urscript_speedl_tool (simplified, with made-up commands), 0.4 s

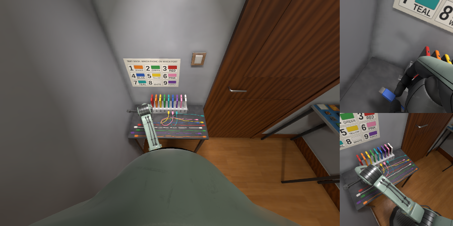R -211 760 511, -25 97 -3, 11 6 99, 2, tips 23 40 129, 25 68 131, 8 54 77, -14 51 68. Base. Camera 1644, 0 82 58, 100 0 0

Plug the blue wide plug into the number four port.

speedl(in_tool([-0.093, 0.014, -0.023, -0.18, 0.05, 0.67]), a=5)
rq_move(254)
set_thumb([0.000, 0.000, 0.000])
set_index([-0.002, 0.000, 0.001])
set_middle([0.000, 0.003, -0.002])
set_ring([0.000, 0.000, 0.000])
set_base([0.000, 0.000, 0.000])
